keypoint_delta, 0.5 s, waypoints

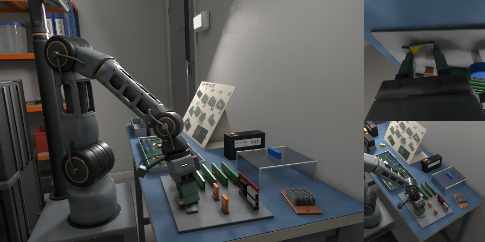R 6 332 624, 24 95 -19, -23 25 94, 44. Base. Camera 362, -1 21 98, 100 3 0

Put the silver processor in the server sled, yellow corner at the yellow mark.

R498457515494502502502499493
